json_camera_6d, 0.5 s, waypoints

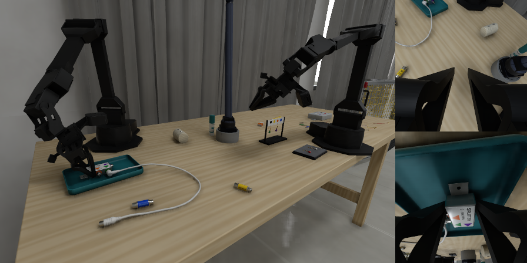R -296 110 562, 33 79 51, -59 -26 77, 35. L 180 -78 640, -65 67 36, 13 -37 92, 19. Camera 294, 2 -96 -29
{"right": {"position": [-0.296, 0.110, 0.562], "rotation": [-0.740, 0.553, -0.383, -0.588, -0.256, 0.767], "gripper": 0.035}, "left": {"position": [0.180, -0.078, 0.640], "rotation": [-0.751, -0.642, -0.153, 0.129, -0.371, 0.920], "gripper": 0.019}}

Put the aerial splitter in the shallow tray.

{"right": {"position": [-0.297, 0.108, 0.561], "rotation": [-0.743, 0.554, -0.376, -0.584, -0.261, 0.769], "gripper": 0.050}, "left": {"position": [0.180, -0.078, 0.640], "rotation": [-0.750, -0.643, -0.155, 0.128, -0.371, 0.920], "gripper": 0.019}}
